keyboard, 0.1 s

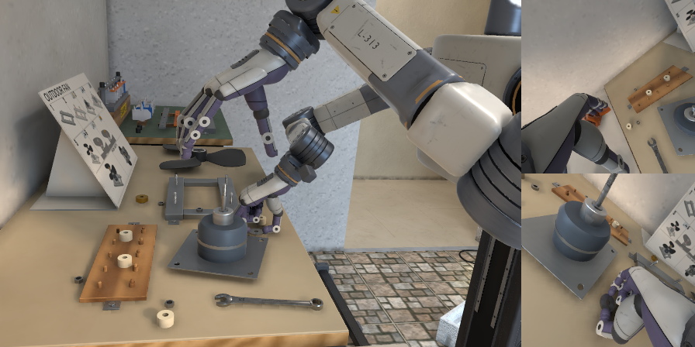R 15 417 872, 0 100 -1, -100 0 -3, 14, tips 17 26 107, 18 66 108, 6 44 69, -10 41 62, -21 40 56. L -33 156 593, 0 100 0, 99 0 15, 96, tips 15 12 123, 21 -106 124, 4 -106 125, -13 -107 122, -28 -104 102. Base. Camera 414, 2 31 95, 100 -6 0

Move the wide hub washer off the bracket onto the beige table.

R> x4 thumb -1 -1 0 index -1 2 1
